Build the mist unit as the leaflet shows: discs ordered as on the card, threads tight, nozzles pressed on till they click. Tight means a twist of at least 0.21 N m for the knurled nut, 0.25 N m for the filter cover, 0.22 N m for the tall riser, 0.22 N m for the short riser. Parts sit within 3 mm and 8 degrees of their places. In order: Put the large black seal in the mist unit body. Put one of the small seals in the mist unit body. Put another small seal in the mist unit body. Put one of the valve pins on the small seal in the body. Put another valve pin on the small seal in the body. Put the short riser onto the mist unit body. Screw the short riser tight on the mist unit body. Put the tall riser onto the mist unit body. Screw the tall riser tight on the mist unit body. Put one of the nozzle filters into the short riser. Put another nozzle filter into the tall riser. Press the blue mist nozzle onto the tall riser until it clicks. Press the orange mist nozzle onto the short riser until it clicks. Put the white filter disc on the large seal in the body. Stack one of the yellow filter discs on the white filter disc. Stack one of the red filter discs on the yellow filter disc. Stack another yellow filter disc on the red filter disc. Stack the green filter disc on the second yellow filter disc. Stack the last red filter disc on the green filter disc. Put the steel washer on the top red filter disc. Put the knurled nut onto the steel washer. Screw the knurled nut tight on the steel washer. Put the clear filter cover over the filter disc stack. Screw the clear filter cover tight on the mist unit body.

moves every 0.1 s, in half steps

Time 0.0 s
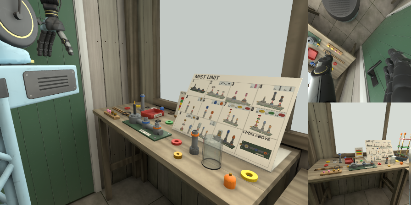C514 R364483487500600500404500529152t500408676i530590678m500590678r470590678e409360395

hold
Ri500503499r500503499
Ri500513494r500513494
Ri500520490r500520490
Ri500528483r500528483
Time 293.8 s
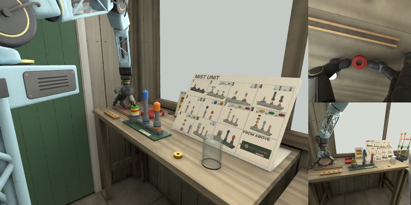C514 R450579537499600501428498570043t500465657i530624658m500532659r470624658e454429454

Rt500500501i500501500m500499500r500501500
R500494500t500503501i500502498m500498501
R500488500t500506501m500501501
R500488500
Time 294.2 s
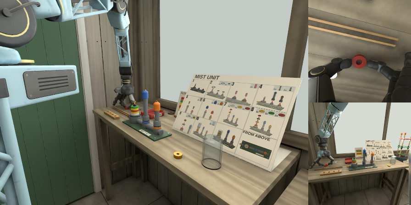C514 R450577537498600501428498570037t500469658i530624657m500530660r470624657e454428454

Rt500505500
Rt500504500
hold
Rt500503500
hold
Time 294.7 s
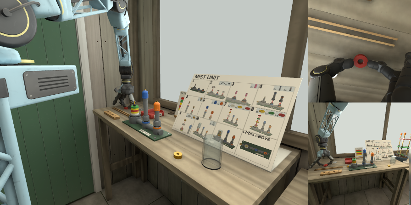C514 R450577537498600501428498570034t500473658i530624657m500530660r470625657e454428454

Rt500498499m500499500
Rt500500499i500498502m500496499r500498502
Rt500502498i500493506m500493498r500493506
hold
Ri500492506m500493498r500492506
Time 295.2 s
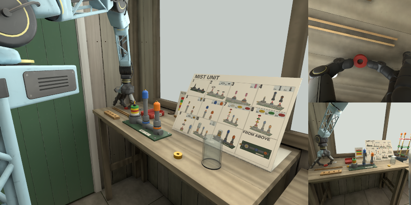C514 R450577537498600501428498570033t500472658i530619661m500529660r470620661e454428454

Ri500492506r500492506
Rt500504498i500492506r500492506
Ri500492505r500492505
Ri500492505r500492505
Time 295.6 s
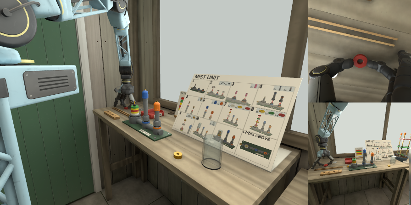C514 R450577537498600501428498570033t500472658i530610668m500529660r470611668e454428454

R501498498i500492505m500493497r500492505
R501484498t500505498i500492505m500492497r500492505
R501466496i500492505r500492505
R508446479500498500500r500493503
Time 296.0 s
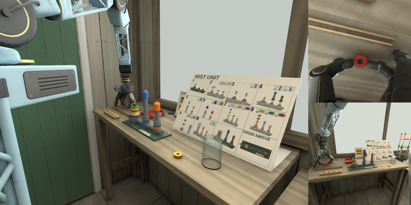C514 R450573537498600501428498570033t500472658i530601674m500529660r470601674e454425452

R513438458500494500500
R519446435500492500500
R523460421498492499500i500500499r500498501
R525466413498490499500
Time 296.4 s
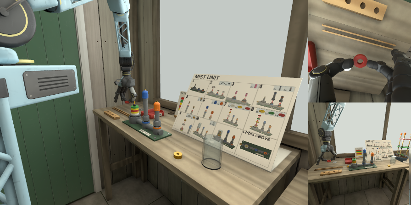C514 R454562524499600502425498566033t500472658i530598676m500529660r470596675e457410443

R527466414498490499500
R525468412498490501500i500497501
R525470412498488501500
R527468412499488502500
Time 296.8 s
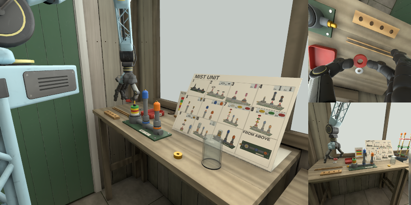C514 R459555505499600502420498559033t500472658i530596675m500529660r470595676e461398430

R527468414499490502500
R527468414498490499500
R527468414498490499500
R527468414498490501500
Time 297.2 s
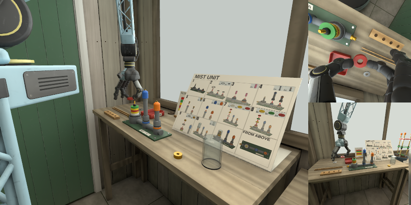C514 R465548486499600502415498553033t500472658i530595676m500529660r470595676e464387416

R527468412498490501500
R524470417498492499500
R522472425498494499500
R519478437
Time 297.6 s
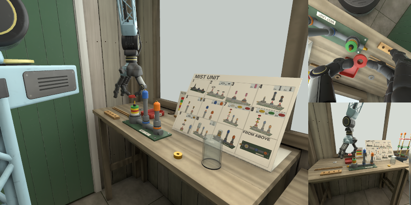C514 R470542468499600501412499547033t500472658i530595676m500529660r470595676e465378402

R517484451
R510498470
R504508486
R501510496
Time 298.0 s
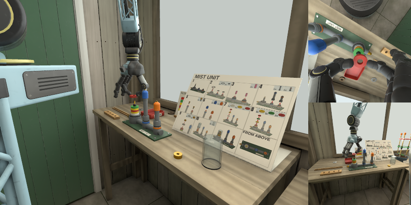C514 R473541460499600501412498547033t500472658i530595676m500529660r470595676e465376397

hold
hold
hold
hold
R504512499500498500500
